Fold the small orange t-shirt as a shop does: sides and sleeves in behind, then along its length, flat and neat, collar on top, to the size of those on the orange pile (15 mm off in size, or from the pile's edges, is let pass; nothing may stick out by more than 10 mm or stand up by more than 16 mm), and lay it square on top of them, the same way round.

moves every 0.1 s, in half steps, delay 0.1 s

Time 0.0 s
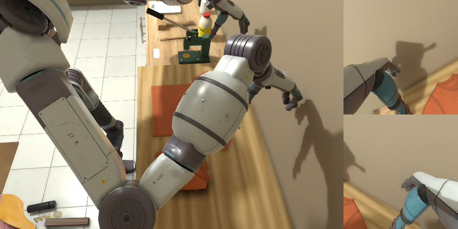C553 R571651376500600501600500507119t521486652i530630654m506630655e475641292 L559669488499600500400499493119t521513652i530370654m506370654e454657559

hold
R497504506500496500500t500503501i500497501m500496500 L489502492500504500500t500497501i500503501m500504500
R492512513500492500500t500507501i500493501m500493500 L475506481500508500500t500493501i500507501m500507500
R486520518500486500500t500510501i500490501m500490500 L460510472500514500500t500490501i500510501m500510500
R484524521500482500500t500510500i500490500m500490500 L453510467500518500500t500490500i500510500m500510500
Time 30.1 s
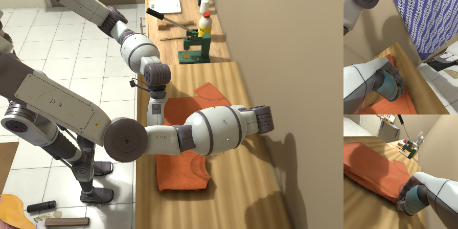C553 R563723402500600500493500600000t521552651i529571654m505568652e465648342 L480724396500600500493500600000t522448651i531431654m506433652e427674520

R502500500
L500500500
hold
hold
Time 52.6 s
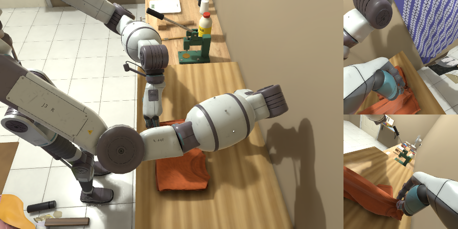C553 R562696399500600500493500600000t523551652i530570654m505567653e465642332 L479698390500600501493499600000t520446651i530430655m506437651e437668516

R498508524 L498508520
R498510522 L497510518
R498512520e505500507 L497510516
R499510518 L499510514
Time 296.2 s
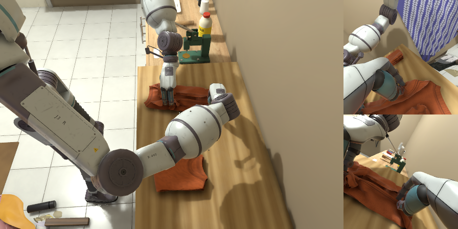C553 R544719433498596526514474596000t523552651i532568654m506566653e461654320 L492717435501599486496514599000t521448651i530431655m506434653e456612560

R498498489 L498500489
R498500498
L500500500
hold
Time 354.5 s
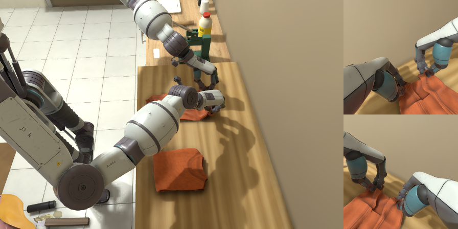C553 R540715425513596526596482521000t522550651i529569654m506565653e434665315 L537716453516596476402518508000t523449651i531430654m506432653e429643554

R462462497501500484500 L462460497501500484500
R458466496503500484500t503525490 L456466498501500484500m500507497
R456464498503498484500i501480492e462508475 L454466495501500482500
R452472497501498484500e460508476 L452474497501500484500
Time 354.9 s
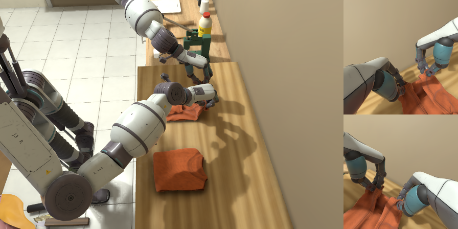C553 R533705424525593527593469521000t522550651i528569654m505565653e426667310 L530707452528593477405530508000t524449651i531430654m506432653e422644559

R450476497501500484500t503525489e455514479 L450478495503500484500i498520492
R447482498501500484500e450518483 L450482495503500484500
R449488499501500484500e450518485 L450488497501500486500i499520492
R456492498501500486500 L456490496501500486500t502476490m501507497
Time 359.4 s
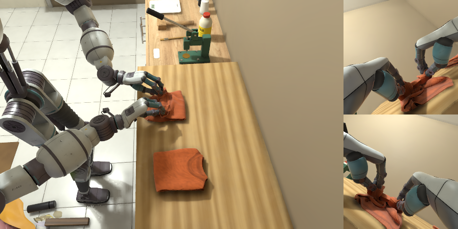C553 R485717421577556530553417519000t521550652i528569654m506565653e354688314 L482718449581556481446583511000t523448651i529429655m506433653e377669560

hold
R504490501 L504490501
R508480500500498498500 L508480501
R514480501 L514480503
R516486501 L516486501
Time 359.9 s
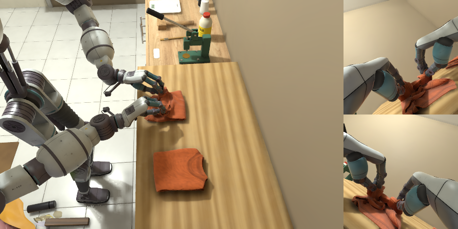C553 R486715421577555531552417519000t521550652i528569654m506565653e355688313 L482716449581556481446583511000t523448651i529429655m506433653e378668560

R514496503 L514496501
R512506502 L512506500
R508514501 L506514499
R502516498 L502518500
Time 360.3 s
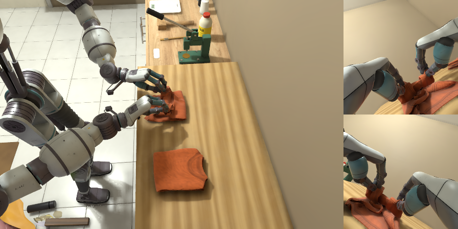C553 R489714421577555531552417519000t521550652i528569654m506565653e357688314 L486715449581556481446583511000t523448651i529429655m506433653e379668560

R498516500 L498518502
R498512500m501493496 L496512499t502476490i500521492
R500504500t502518493i501485494m500496498 L498504500t501483493i500516494m501504498
R502498500t501505499i501494498m500501500 L502496500t499496499i500506498m500499500
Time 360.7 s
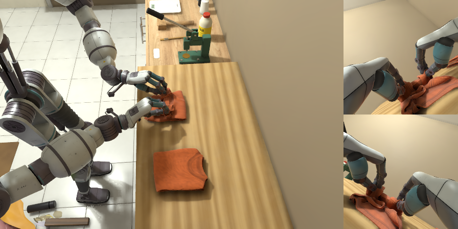C553 R489717421578555531552416519000t521550652i528569654m506565653e358688314 L486718449581555481446583511000t523448651i530429655m506433653e379669559

R504494503t500493501i501504500m500508501 L506492499t498509501i499496499m500493501e509496504
R502492502t499495501i501501500m500505501 L504494499t498507502i500499500m500496501
R502492500t500491501i501504500m500507501 L500494498t498510502i500495501m500494501
R500490500t500496501i500502500m500503500 L500488500t499505500i500498500m500498500
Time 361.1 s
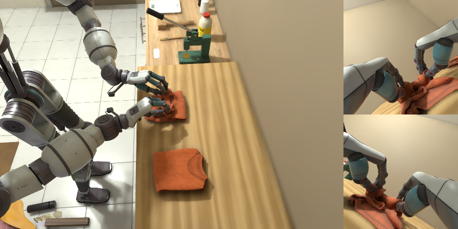C553 R489716421577555531552417519004t521546653i530571654m506571654e358689315 L486717449581556481446583511006t522455653i530428654m506428654e380669559

R496490501t500495500i500505500m500505500 L498488500t499505500i500495500m500495500
R494490501t500499500i500502500m500501500 L494490499t500499500i500499500m500501500
R492488500t500496500i500504500m500504500 L492490499t500502500i500497500m500497500
R492488500500500502500t500494500i500506500m500506500 L490488498500500502500t500505500i500495500m500495500
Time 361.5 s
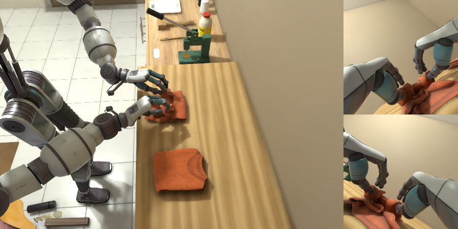C553 R489714422577555531552417519014t521540653i530575654m506576654e357689315 L486715449581556481446583511016t521460653i530424655m506424654e380668560

R494486501499502508500t500492500i500508500m500508500 L492484499499500506500t500508500i500492500m500492500
R494482501498502512500m500506500e477504512 L494482499498500512500m500494500
R494476499499500518500 L496478499499500518500
R496474499500500522500 L498476502500500524500
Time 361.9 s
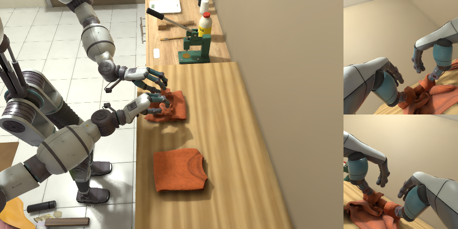C553 R487711422575559530556419519029t521533653i530583654m506583654e353689316 L484712448578559480442581511030t521467653i530417655m506417654e379667562

R500476498499500526500 L500476500499500526500t500501500
R500484498497500528500 L504478499497500528500e525472519
R504486499496498530500 L508482501496500530500
R506490499496498530500 L509486504498502530500
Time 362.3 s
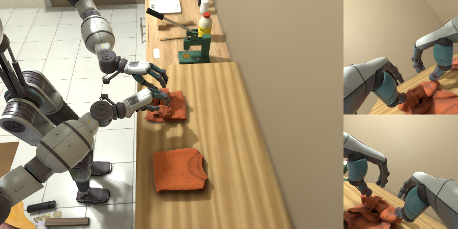C553 R486707421563572529570431520031t521532653i530584654m506584654e364685307 L483708448566573480427568509032t521468653i530416655m506416654e382662565

R508494500497500528500 L512490502499502528500
R510496500499500526500 L514494503498500524500
R512498500498500522500 L514496503498500520500
R510502500499500518500 L512498502499500516500
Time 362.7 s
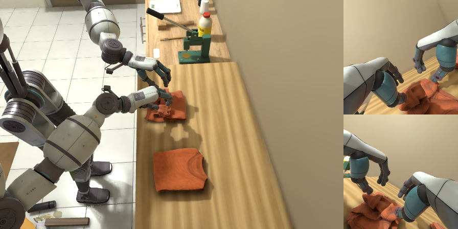C553 R487706421547584528582447521031t521532653i530584654m506584654e379679301 L485706449549584478415552509032t521468653i530416655m506416654e388657568

L508500501500500510500
R502498498
hold
hold
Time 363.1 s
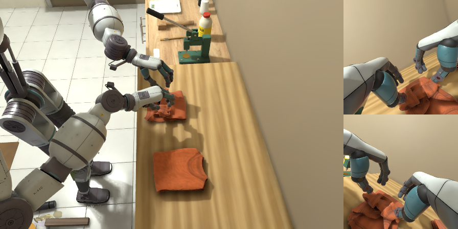C553 R488706421540587528586454521031t521532653i530584654m506584654e384678300 L487706449542588478411545509032t521468653i530416655m506416654e392655568

R502504500499500506500t500498500i500502500m500501500 L502502500499500504500t500501500i500499500m500499500
R504508501498500512500t500495500i500505500m500505500 L502508498498500510500t500505500i500495500m500495500
R504508501499500514500t500492500i500508500m500508500 L504510499500500512500t500508500i500492500m500492500
R504510501499500514500t500490500i500510500m500510500 L504510499499502514500t500510500i500490500m500490500
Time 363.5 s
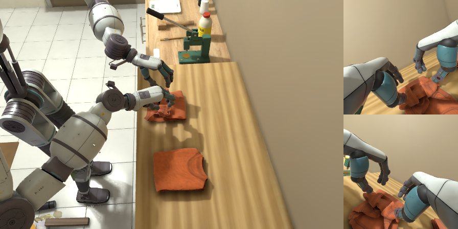C553 R489707421536589527588458522035t521530653i530586654m506586654e387677300 L487707449540589477410542508035t521470653i530414655m506414654e393654568

R504510501499500514500t500489500i500511500m500510500e531490498 L502510498499502514500t500511500i500490500m500490500
R504508503499500514500t500488500i500511500m500511500 L502510498499500514500t500511500i500489500m500489500
R504508503497500514500t500489500i500510500m500510500 L504510499499500514500t500511500i500489500m500489500e522488500
R504508503497498514500 L504508499497500514500t501508500e522486500
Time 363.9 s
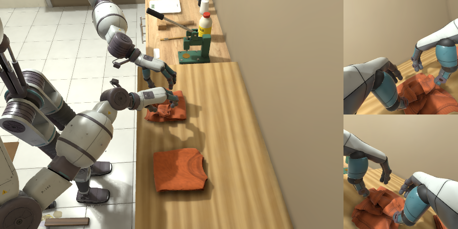C553 R489709421527593527592467521062t521517653i530600654m506599655e392676300 L487710449530593477406533509061t521483653i530401655m506401654e396653568

R504508501499498514500 L504508499497500514500
R504508501500500512500 L502510498500500512500
R502510500 L502510498t500501500
R500512500 L500512500
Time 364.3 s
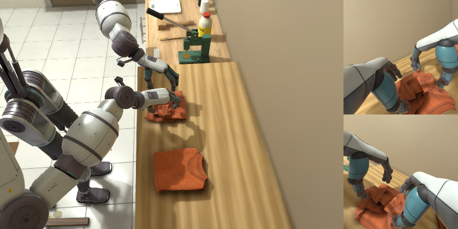C553 R489711422517595526595477522075t521510653i530606654m506606654e397675300 L487712448521595476403524508076t522490653i530394655m506394654e400651568

R498516500 L498516500
R500516500 L500516500
R500520500 L500520500
R500520500 L500520500
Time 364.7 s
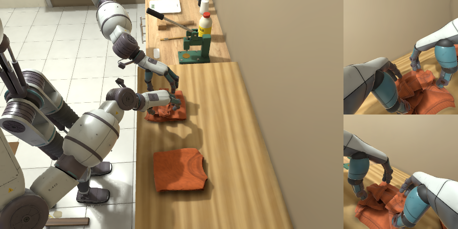C553 R489714422517595526595477522075t521510653i530606654m506606654e396675301 L487715448520595476403523509077t521491653i530394655m506394654e400652567

R500520500 L500520500
R500518500 L500516500
R500516500 L500516500
R500514500 L500516500
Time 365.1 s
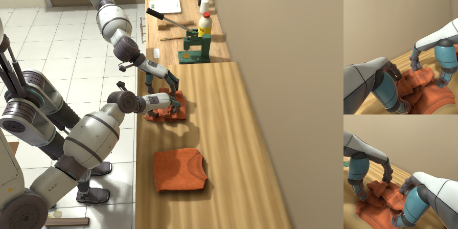C553 R489719422517595526595477522075t521510653i530606654m506606654e395676302 L487719448520595476403523509077t521491653i530394655m506394654e399654566

R500510498 L500512500
R500508500 L500506500
R500504500 L500502500
L500502500
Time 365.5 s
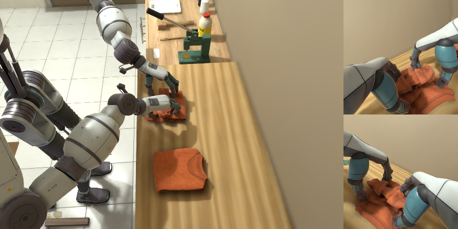C553 R489721422517595526595477522075t521510653i530606654m506606654e394677302 L487721448520595476403523508077t521491653i530394655m506394654e398655565

hold
hold
R498502500500500498500t500502500i500498500m500498500 L498502500t500499500i500501500m500502500
R496502501501502496500t500504500 L496504499500500498500t500496500i500502500
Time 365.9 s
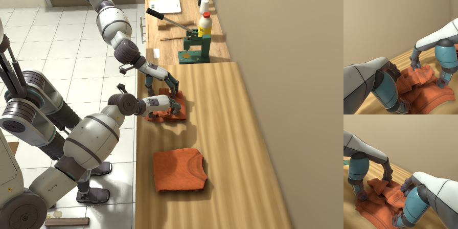C553 R489721422517595526595477522075t521510653i530606654m506606654e394677302 L487722448520595476403523508077t521491653i530394655m506394654e398655565

R494502501501502496500t500502500i500499500m500499500 L494502499501500496500t501485499i499510499m500505499
R494502501501500496500t501512500i500493500m500497500 L492500500t501473497i499517499m500509499
R494500499501500496500t502522498i499486499m500493499 L492500500501500496500t502469495i500520498m500512499e495498503
R492500499501500496500t502532495i499479498m500489498 L492502499499500496500t501476495i500518497m500514498
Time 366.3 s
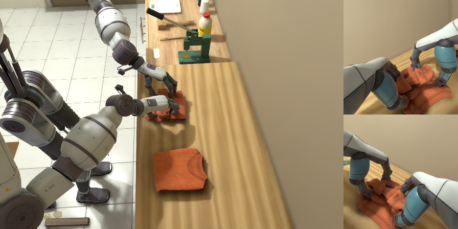C553 R488722422520594526594474522062t522519653i530600654m506602654e391678302 L486722448522595477404525509046t522470652i529407654m506401654e397656565

R492500500501500494500t502527494i500481497m500487498 L494500499499500494500t500489498i500511498m500512499
R492502500501500492500t501515496m500489499e487502495 L492502500501500494500t500499501i500504500
R490500500500500492500t500502500i500495500m500492500e484502497 L492500500501500492500t499507502i500497501m500501501
R492500499500500490500t499495503i500500501 L492498499500500490500t499513503i500493502m500498501
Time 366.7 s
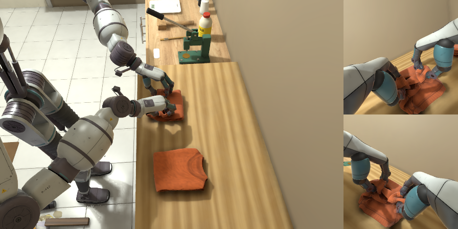C553 R487722422524593527593470521016t524548648i530580652m506589652e388678302 L485722448526594477405529509017t523455649i530421652m506414653e395656565

R492498499500500488500t499491503i500503501m500500501 L492498499500500488500t499518503i500489502m500495501
R490502500500500488500t499488503i500505501 L490502500502500488500t499511502i500495501m500499501
R490498500501500484500t499485503i500508502m500504502 L490500500501500484500t499506501i500497501m500499501
R490500500502500480500t499490502i500504501m500501501 L490498500501500482500t500501501i500500501m500501501
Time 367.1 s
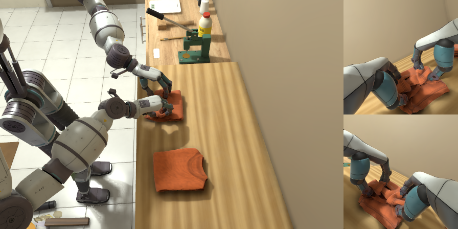C553 R485721422532591527590461521028t522537652i530584653m506586654e383680302 L483722448535591477408538509040t521472653i530412654m506411654e391658565

R490500500502500478500t499494501i500503501m500501501 L488500500502500480500
R490500498502500478500t500499500i500500501m500499500 L490500498502500478500t500499500i500502500m500502500
R492500499502500478500i500499500 L492500499500500478500t500495499i500504499e471518493
R492500500502500476500i500499500 L492500499500498476500t500494499i500505499m500502499e473516493
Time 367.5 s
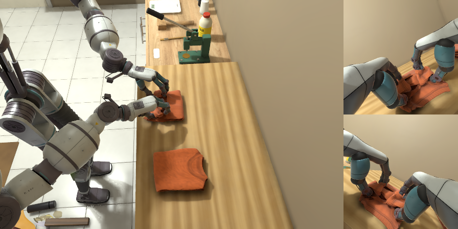C553 R484721421544585528584449521038t521529653i530588655m506588655e372682304 L482721448546586478413549510040t521472653i530412655m506412655e384662564

R492498500503500474500e431520532 L492500500500498476500t500496499i500502499e473518491
R492498500502500476500 L492500499502500478500t500501500i500499500
R494502499 L494502499503500486500t500503501i500497501m500499501
R500500500501502494500 Lt500503501
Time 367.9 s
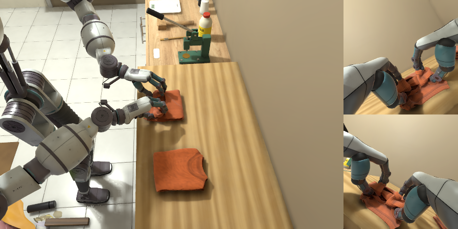C553 R482720421559575530573435521037t522529653i530587655m506587655e358686310 L480721448561576479424564510034t522468652i530415654m506413654e379665563

R504500499500502498500 L500502498
Lt500501500
hold
hold
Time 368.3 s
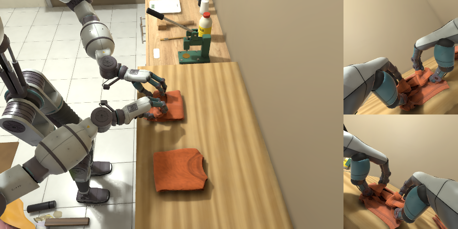C553 R483720421560574529572434520037t522529653i530587655m506587655e356687312 L480721448562576479425565510038t521471653i530413655m506412655e378666562

hold
R490496500500500502500t500499500i500501500m500501500 L492496500500500502500t500501500m500500499
R484490499501500506500t500498500 L484490499499500504500i500499499m500499499
R484480499500500508500 L484482499499500508500t500501500i500499500m500499500
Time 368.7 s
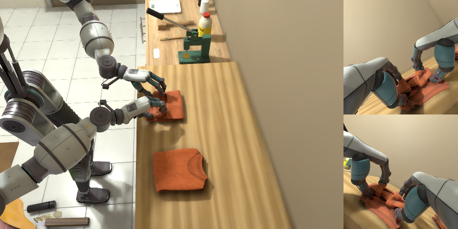C553 R481719421559575529573435520038t521529653i530587655m506588655e356687311 L479720448561576479424564510038t521471653i530413655m506412654e378666563

R490474498500502512500 L490474500498500512500t500501500
R500472500501502516500 L500470500497498518500
R508472501500500520500t500502500i500497500m500498500 L508472501496498520500t500498500i500502500m500502500
R514472499500502524500t500505500i500493500m500494500 L516470501496498522500t500494500i500506500m500505500
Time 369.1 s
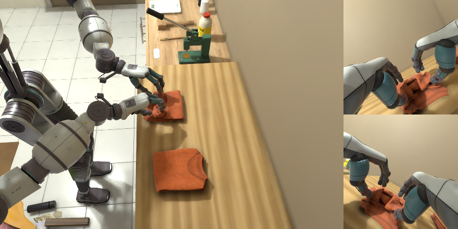C553 R479714421552580529579442519040t521528653i530588655m506588655e361684306 L477715448553582478418556508040t521472653i530412655m506411655e379663565

R518470499499502526500t500508500i500490500m500491500e582480477 L520470502495498526500t500491500i500509500m500508500
R522474502499502528500t500510500i500489500m500490500e585480483 L520472502497498528500t500490500i500510500m500510500
R522478502499502528500t500510500i500493499m500490499e581482491 L520478502497498528500t500490500i500511500m500511500
R520484502500502531500t500510500i500493499m500494499e574484496 L520484502495498528500t500491500i500507500m500506500
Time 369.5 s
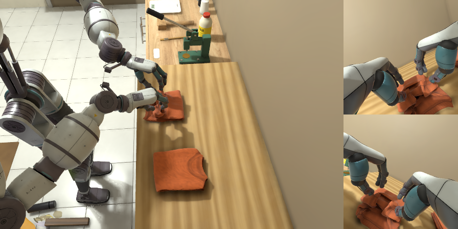C553 R483709421536589528589459517019t522537653i530576655m506577655e377680302 L481709448538590477409540505020t521462653i530422655m506422655e387658567

R518490501500502531500t500503500m500495500e567488500 L520490502496498530500t500497500i500505499m500506499
R526490501500502531500t500503500e568488507 L524490500496498530500i500503499m500501499
R532492502500502531500t500505498i500497499m500498499 L530494502495498528500t501491497i500508497m500505498
R538492503499502528500t500501500i500500501m500499500 L536494501495500526500t500499500i500501500m500501500e551472497
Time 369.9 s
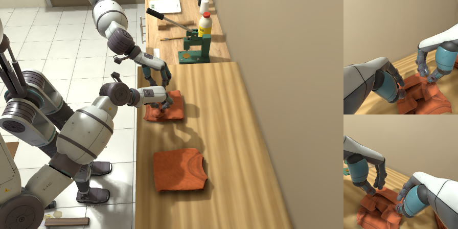C553 R487707422515595528597480515007t522544653i530571654m506571654e392677302 L485708448518595474402520502007t521456653i529430654m506428654e397653567

R538496503499502526500t500501500i500499500 L538496501497500526500t500497499i500501500
R538496503500500524500t501507498i500496498m500497499 L538496501498498524500t501492497i500504498m500502499
R536496501500500522500t500499500i500500499m500501500 L534496502496498522500t500501500i500499500m500499500
R532496502501502518500t500498501i500502501m500501500 L530496502497498518500t500497500i500502500m500501500
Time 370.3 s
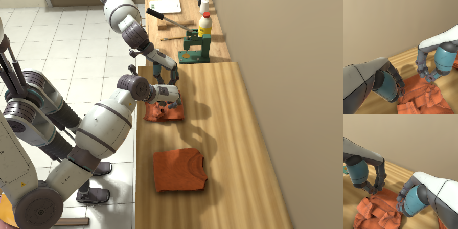C553 R494706422497596528599499515000t522549652i530567653m506569654e406676306 L492707448501596471400501501000t522449651i530434653m506430653e407649566

R526500501499502514500 L526498501497498514500t500503501i500498501m500499501
R522506502500502510500i500501501 L522506502498500510500t500497499i500502499m500501500
R518512501 L518514503499500506500t499504502i500497501m500499501
R516520501500500502500 L516522501
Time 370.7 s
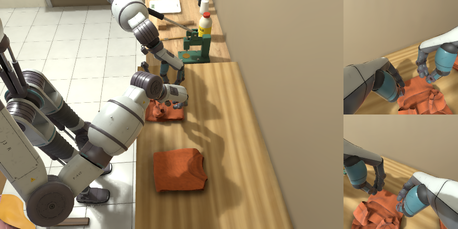C553 R499707423488595529599509513005t522545653i530571655m506571654e413675310 L497708448492595470400492500000t522450652i530433653m506430654e413647564

R512526500 L512526500t500504501
R508528500 L508526500
R504526499 L504524501500500500500e503504496
R502522500 L500524500
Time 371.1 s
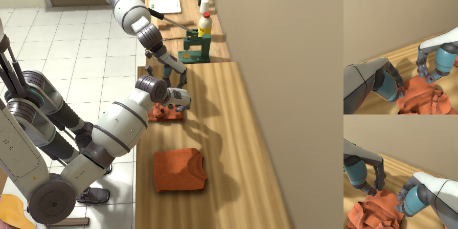C553 R502712423487595528599509514005t522545653i530571655m506571654e413676311 L499713448491595469400491500005t521455653i530430655m506429655e414649562

R500522500 L500524502
R498522500 L500520500
R496522499 L498520500
R496520499 L496520499
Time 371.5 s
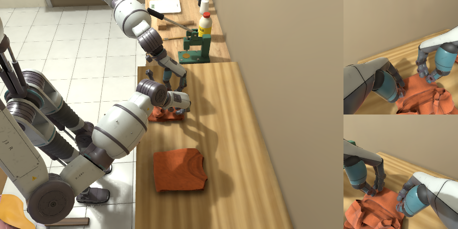C553 R502717423487595528599509514005t522545653i530571655m506571654e412677312 L499718448491595470400491500005t521455653i530430655m506429655e413650561

R496518499 L496518499
R498512502 L498510500
hold
R500500500
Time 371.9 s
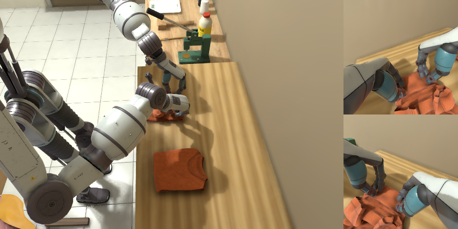C553 R501720423487595528599509514005t522545653i530571655m506571654e410678312 L499721448491595470400491500005t521455653i530430655m506429655e412651560

hold
hold
L500504498
R502502500 L500506498502498500500
R502506500 L500506498
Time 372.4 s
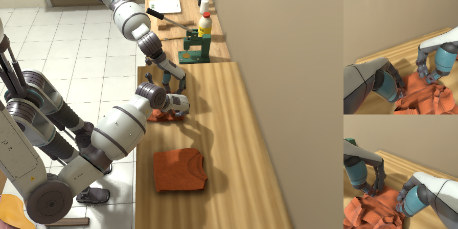C553 R501720423487595528599509514005t522545653i530571655m506571654e410678312 L499721448492595470400491500005t521455653i530430655m506429655e412652560

R500506502 L500506498
R500506502 L498506498
R500504502 L498506498
R500504502 L498506498
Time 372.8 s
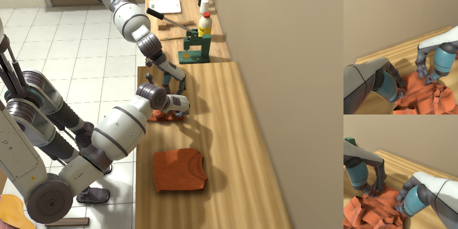C553 R501721423487595528599509514005t522545653i530571655m506571654e410678312 L499722448492595470400491499005t522455653i530430655m506429655e412653559

L500508498
hold
Rm500500501
Lm501499500
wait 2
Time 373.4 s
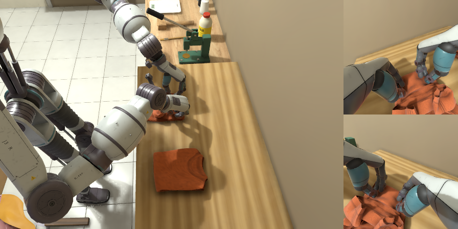C553 R501722423487595528599509514005t522545653i530571655m506571655e410678313 L499723447492595470400491499004t522455653i530430655m506430654e412653559

Lt500500501i500499500m500499501
R498504500501500496500 L498502500499500496500
R498506500501500492500 L496504501499502494500
Lm499498501
R498502502t500499500i500502500m500502500 L498504500500500498500t499502499i500499500m499497501
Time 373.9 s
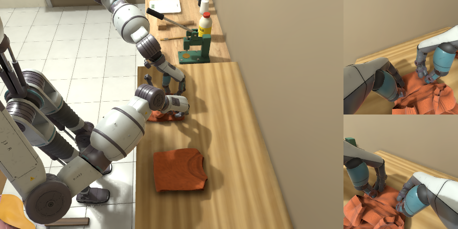C553 R501722423490595529599506514005t522545653i530571655m506570655e408679312 L498724448494595470400493500004t522454654i530429654m506430654e411654559

R498504502500500498500t499497500i501503499m500504500 L498506498500500498500t499504499i500497500m499495501
R496506501t499498500m500503500 L496506499t499503500i500499500m500497501
R494504499t500494500i500506500m500506500 L492504500498500498500t499506500i500496500m500493502
R494504499500500498500t500495500i500505500 L492504500m500493502
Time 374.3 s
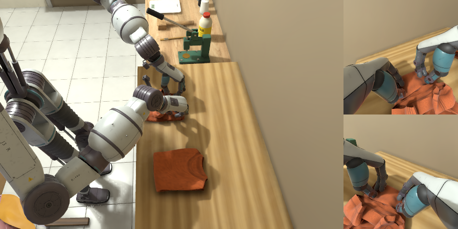C553 R500723423492595529599505514008t521544653i530572654m506572654e407679312 L498724447495595471400495500008t521456653i530428654m506428654e410654560

R494504501t500492500i500507500m500508501 L492506499t500509500i501493500m500490501
R494504499t500493500m500507501 L494506499500500500500t500507501m500493502
R494504499t500491500i500508501m500509501 L494506499t500510501i500492501m500490502
R494504499t500492500i499507501m500509501 L494504501500500500500t500509501i500493501m499491502
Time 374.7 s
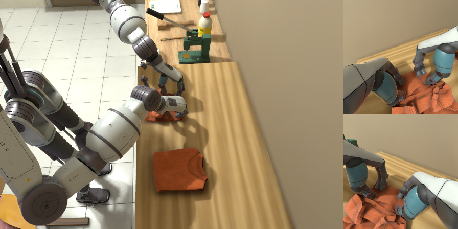C553 R499723423493595529599503514020t521538653i530579653m506578653e406679311 L496724447497595470400497500019t521461652i530422654m506422654e409655560

R494506501500500498500t500492501i499507501m500510502 L494506501t500512501i500492500m499488502
R496504499t500491501i499507501m500510502 L494506499500500500500i500495500
R496504499t500490501i500507501m500510502 L494506501t500512501i500494500m500487502
R496506499t500489501i500507501m500511502 L496506501t500509501i500495500m500488502
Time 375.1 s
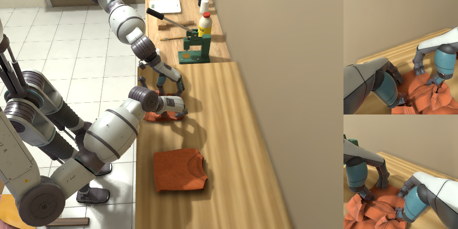C553 R498723423494595529599502514032t521532653i529586654m506584653e404680311 L495724447497595470400497500034t521469653i530413655m505416654e408655560

R496506499t500488501i500507500m499511502 L498506502500500500500t500509500i500495500m500488502
R496506499t500490500i500506499m499510501 L496506501t500507499i499496499m500488501
R496506499t500490500i501506500m499511502 L496506501t500506499i500499500m500489501
R494506499t501489500i501506500m499512502 L496506501t500506499i500499500m500488501
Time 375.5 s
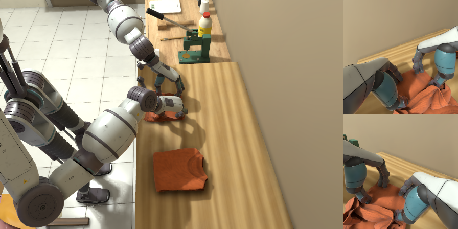C553 R496723423494595529599502514046t521525653i529593654m506590654e403680310 L494724447498596471400498500051t521479653i530407654m506408654e407655561

R494506499t501489500i501505500m499512502 L496506501t500501500m500493501
R494508499t501486500i500506500m500513502 L496506501t501496500i500501500m500497501
R494508499t500487500i500505500m500512501 L496506501i500501500m499500501
R494506499500500500500t500491500i500505500m500512501 L496506501t500500501i500498500m499500501
